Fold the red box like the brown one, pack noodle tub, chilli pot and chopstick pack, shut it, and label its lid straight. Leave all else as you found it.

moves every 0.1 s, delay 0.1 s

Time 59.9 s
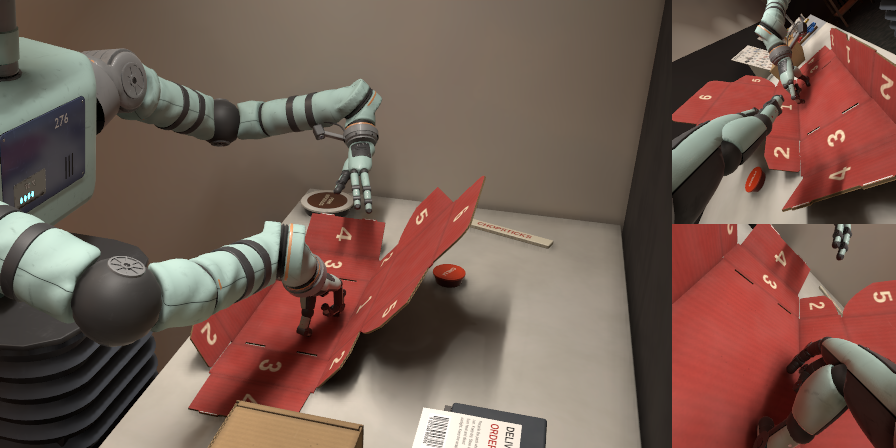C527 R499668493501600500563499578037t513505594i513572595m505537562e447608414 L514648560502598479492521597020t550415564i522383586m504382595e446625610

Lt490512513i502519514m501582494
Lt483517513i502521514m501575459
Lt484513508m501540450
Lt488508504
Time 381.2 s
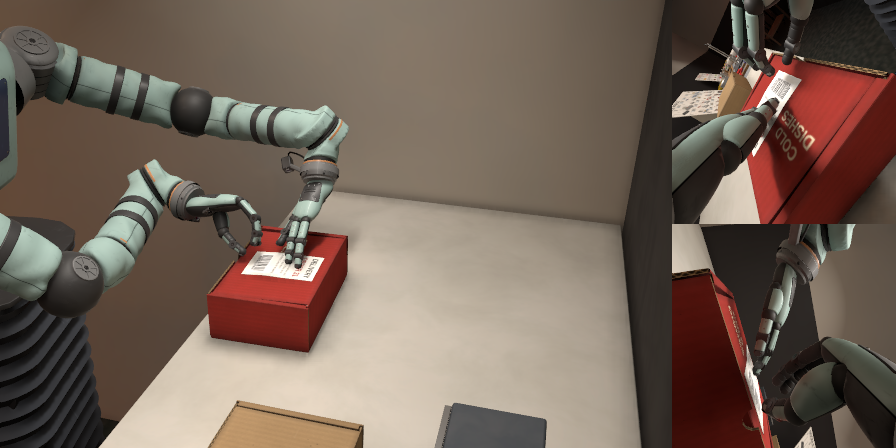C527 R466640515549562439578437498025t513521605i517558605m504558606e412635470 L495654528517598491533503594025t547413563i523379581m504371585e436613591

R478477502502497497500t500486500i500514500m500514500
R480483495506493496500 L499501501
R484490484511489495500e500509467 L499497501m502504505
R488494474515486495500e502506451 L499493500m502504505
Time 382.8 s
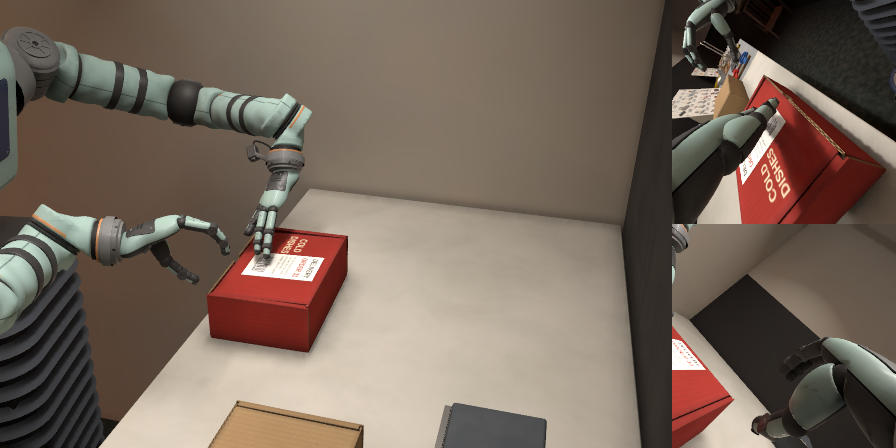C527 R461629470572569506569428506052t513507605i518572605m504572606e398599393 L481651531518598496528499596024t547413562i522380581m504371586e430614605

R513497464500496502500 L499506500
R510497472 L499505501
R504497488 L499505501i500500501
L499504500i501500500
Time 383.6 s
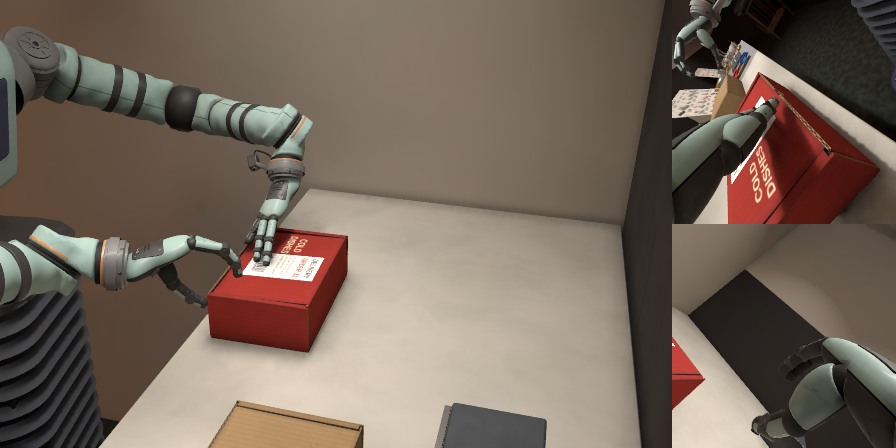C527 R465628457570571510570429509052t513507605i517572605m504572606e389589386 L481654531518598494528501596027t547413562i522378580m503369583e430616605

Li501503503
Li501504504
Li501505505
Li501502502m502503503
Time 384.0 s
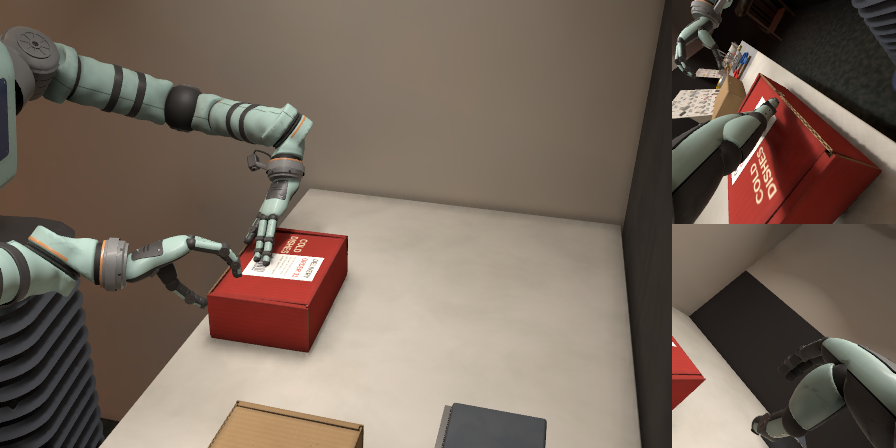C527 R465628457570571510570429509052t513507605i517572605m504572606e389589386 L481654531517598493528502596025t547413562i522380582m503370584e430616605

L500500501
L500496501i501501500m502503503
L500491501i501501500m501504504
L500487501i500501499
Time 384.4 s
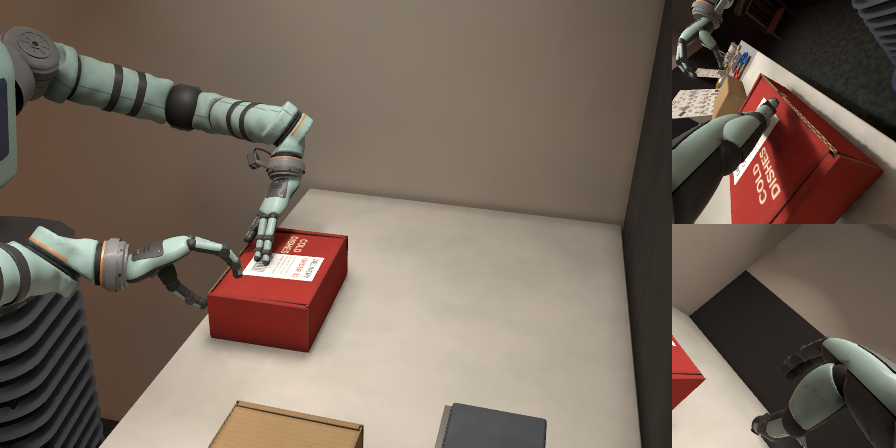C527 R465629457570571510570429509052t513507605i517572605m504572606e389589386 L481652531518598495528500596022t547413562i523382585m505373588e430614605

L503486499i500499497m499500500
L508488498i500497496m499498498
L515491496
L524494494m500498498
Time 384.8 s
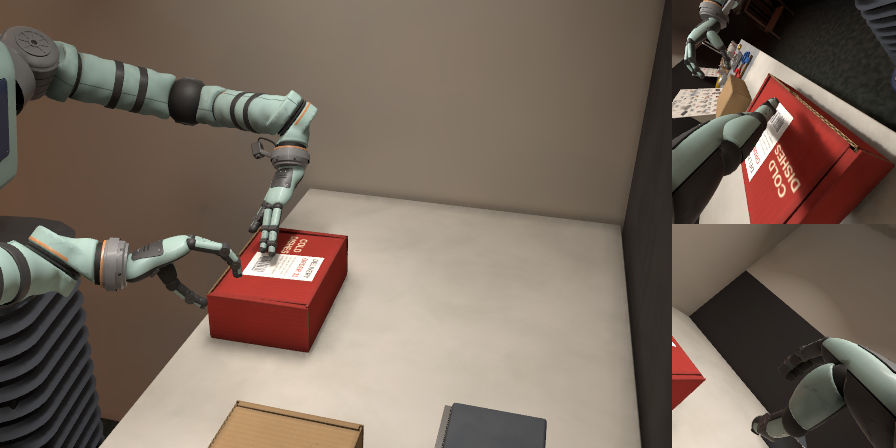C527 R465628457570571510570429509052t513507605i517572605m504572606e389589386 L486648530518598495528499596023t547413562i523382585m504372587e433611602

L528497494m500499499
L526500494
L520503495
L512506497
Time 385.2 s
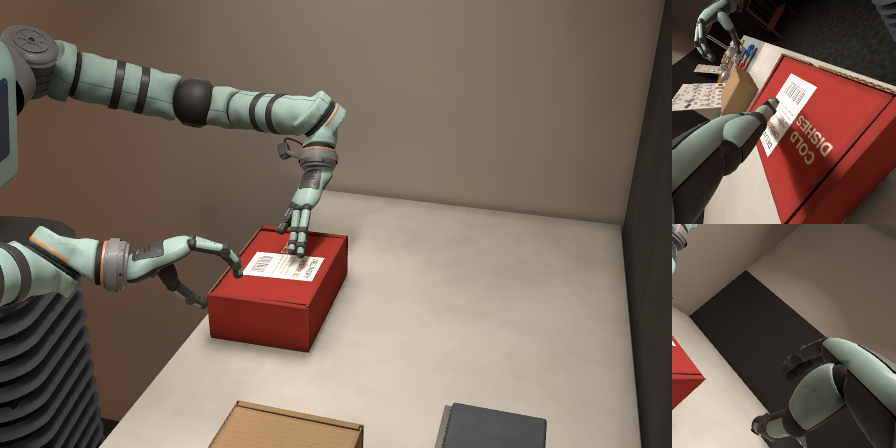C527 R465629457570571510570429509052t513507605i517572605m504572606e389589386 L497648527517598496528499596023t547413562i523382584m504371586e438609591

L505508499
L501509501
L499508501
L499506500
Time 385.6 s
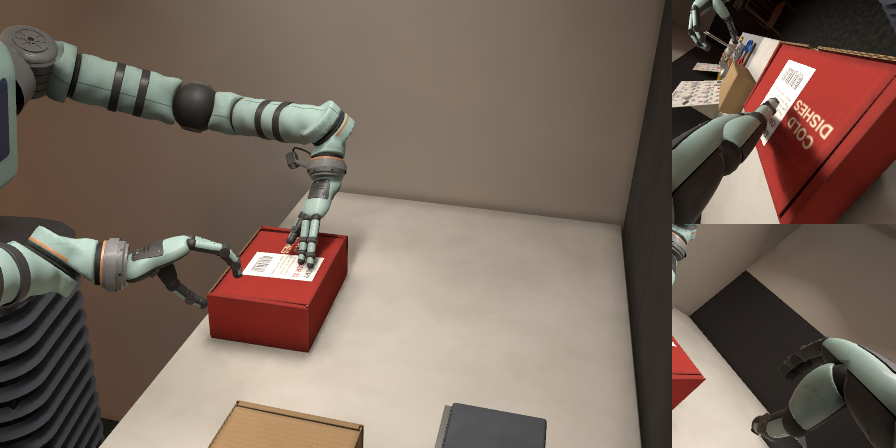C527 R465628457570571510570429509052t513507605i517572605m504572606e389589386 L499653527518598495528500596024t547413562i522381583m504371585e438610588

L499505500
L499505501i500499498
L499504500i500499498
Lm500502502
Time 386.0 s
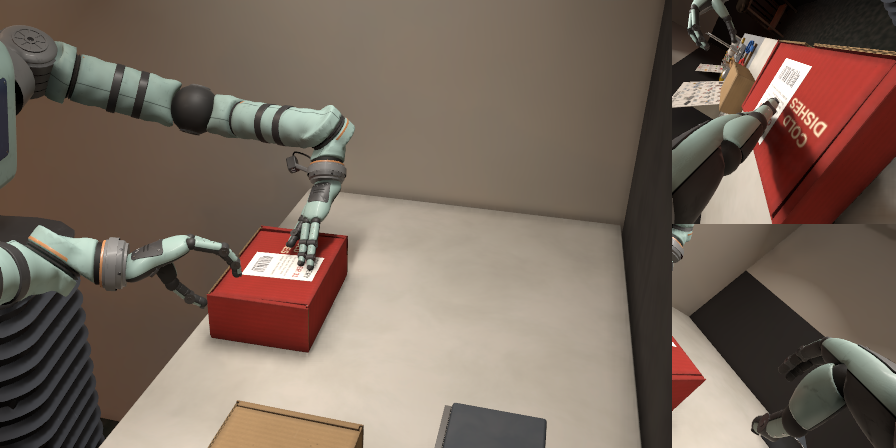C527 R465628457570571510570429510052t513507605i517572605m504572606e389589386 L499654527517598493528501596025t547413562i521379581m503370584e438611588

L499503500i501503502
Li501503502m501502503
Li502500498
Li502500498m501503504
Li502500497
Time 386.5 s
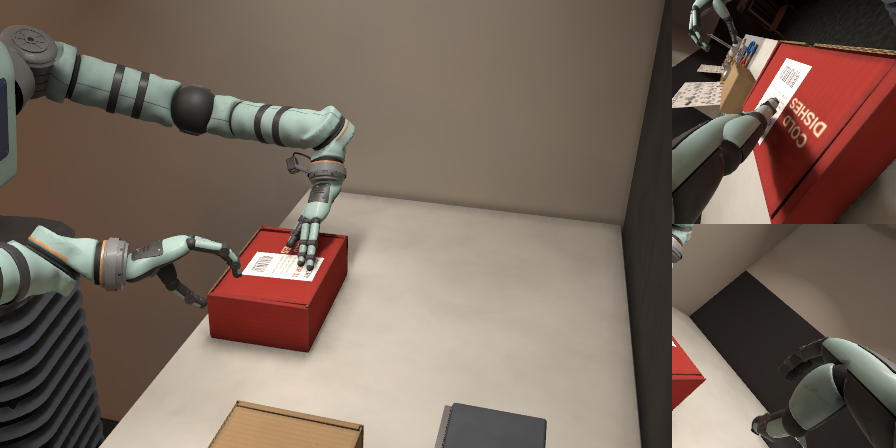C527 R465628457570571510570429509052t513507605i517572605m504572606e389589386 L499654527517598493528502596026t547413562i522379581m503370584e438611588

L499499500i502503501
L499494500i502501498m501504504
L499483500i502498496
L499469501i500499499
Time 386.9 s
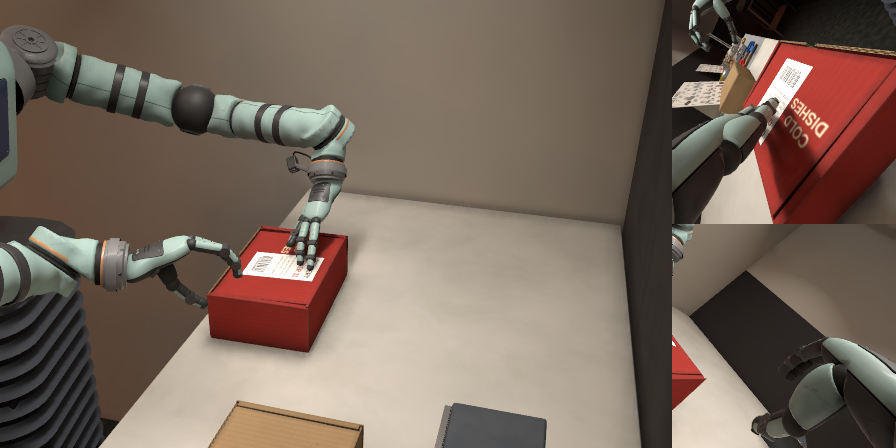C527 R465629457570571510570429509052t513507605i517572605m504572606e389589386 L499652527518598494528500596024t547413562i524380580m504372587e438610589

L498463504500496501500i499498500m500499499
L497465508498490503500i498501503
L496469514497487504500i499501502m499498498
L496471522496486504500i499502502
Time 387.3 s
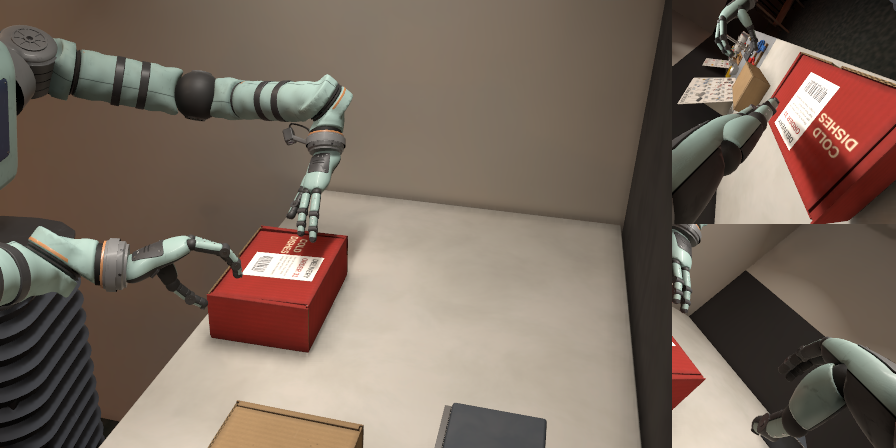C527 R465628457570571510570429509052t513507605i517572605m504572606e389589386 L498637529516599495518502598025t547413562i523379580m504372587e438603595

L495474531496486504500
L493477539496486504500i500500501
L491480546496486505500i500500501
L490485552496486505500
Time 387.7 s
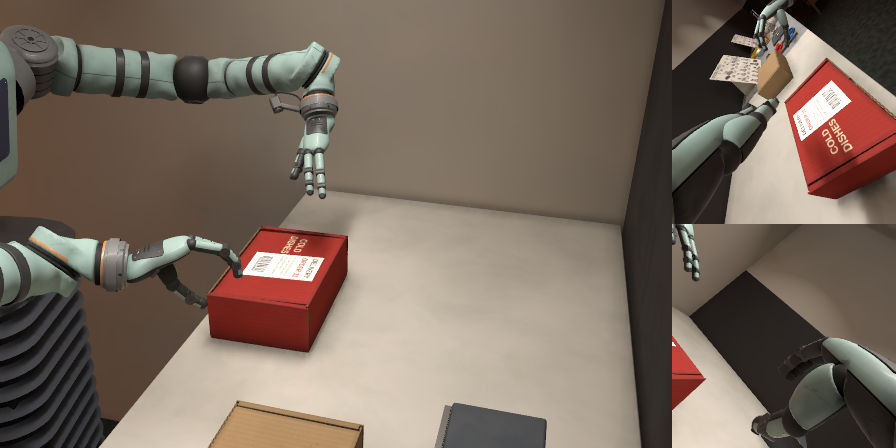C527 R465628457570571510570429509052t513507605i517572605m504572606e389589386 L496626547510599492493509599025t547413562i522379581m503371586e432600611

L492490542497489503500
L496495520
L499498504500499501500
hold
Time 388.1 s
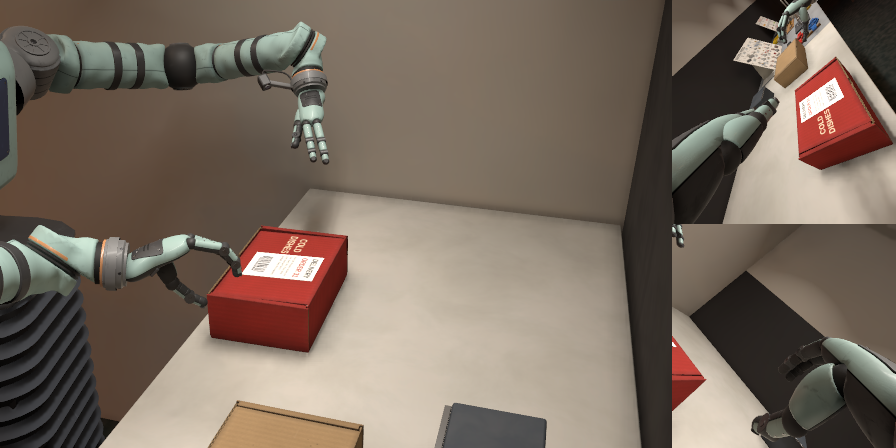C527 R465628457570571510570429510052t513507605i517572605m504572606e389589386 L494623558508599490483511598024t547413562i522380582m503371586e427599619

hold
hold
L498499500
hold
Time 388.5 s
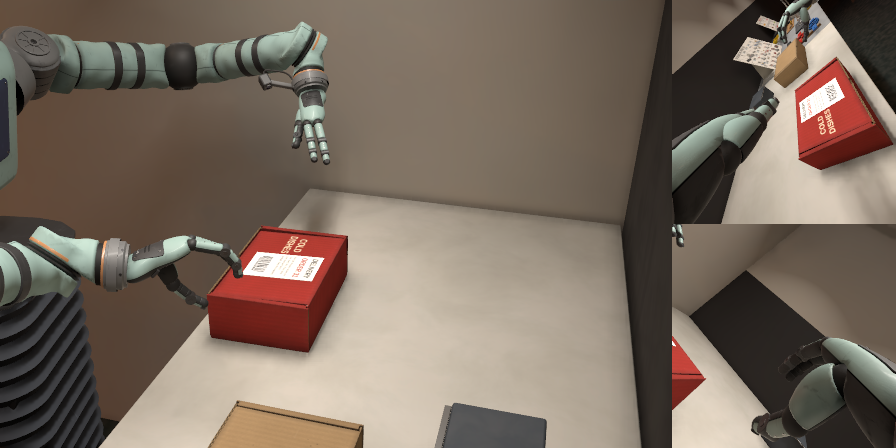C527 R465628457570571510570429509052t513507605i517572605m504572606e389589386 L494623558508599490483511598024t547413562i522380582m503371586e427598619

hold
hold
hold
hold
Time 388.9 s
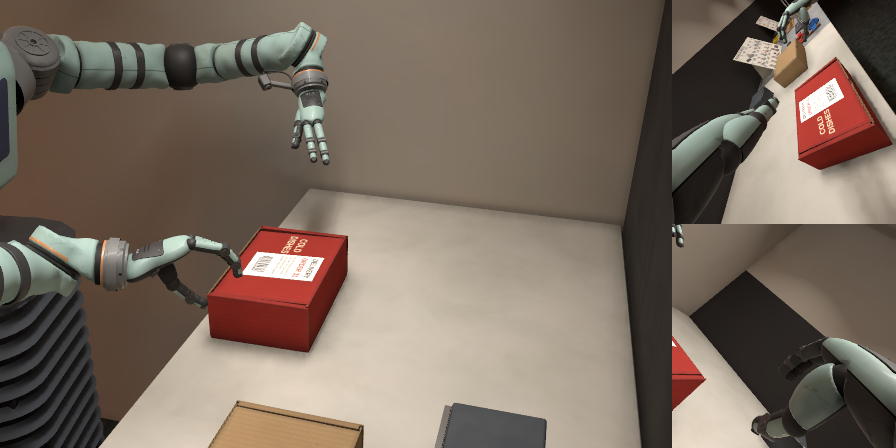C527 R465628457570571510570429509052t513507605i517572605m504572606e389589386 L494624558508599490483511598024t547413562i522380582m503371586e427599619

hold
hold
hold
hold
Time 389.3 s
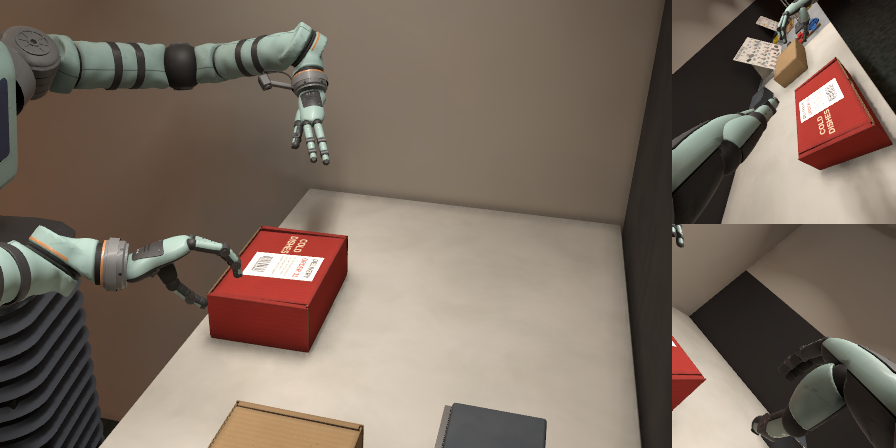C527 R465628457570571510570429509052t513507605i517572605m504572606e389589386 L494623558508599490483511598024t547413562i522380582m503371586e427599619

done
